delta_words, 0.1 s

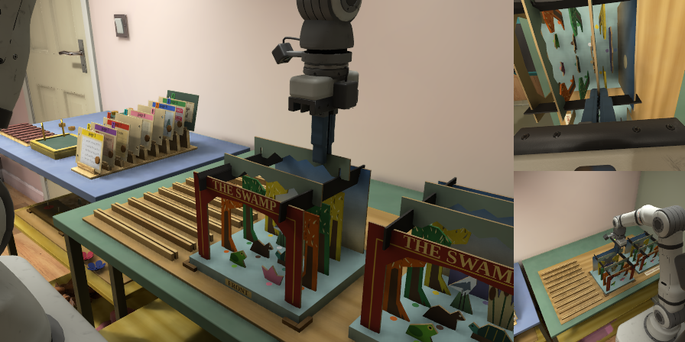R 97 206 640, 0 100 1, 68 0 73, 2. Base. Camera 411, 0 34 94, 100 1 0

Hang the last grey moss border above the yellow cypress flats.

R down 4 close 2
